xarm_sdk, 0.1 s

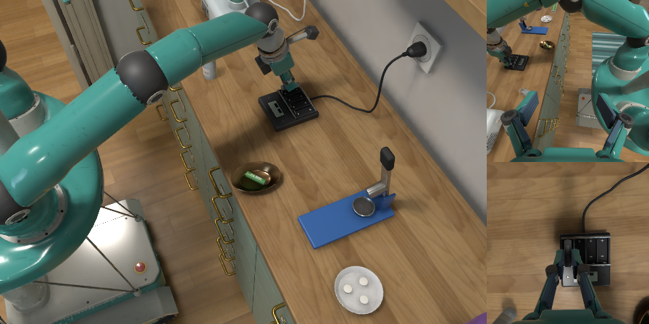R 735 -62 61, 36 0 -93, 1 -100 1, 13. L 356 146 286, 12 -75 -65, -99 -10 -6, 96. Camera 327 -723 903, 21 49 -84, 92 -40 0
right.set_servo_cartesian([735.3, -61.5, 60.9, 179.6, -20.9, 0.8])
right.set_gripper_position(114)
left.set_servo_cartesian([356.4, 145.7, 286.4, -174.8, -49.2, -88.0])
left.set_gripper_position(850)

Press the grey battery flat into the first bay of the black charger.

right.set_servo_cartesian([737.0, -61.6, 56.5, 179.6, -21.0, 0.7])
right.set_gripper_position(0)
left.set_servo_cartesian([356.2, 146.0, 286.5, -174.7, -49.1, -88.1])
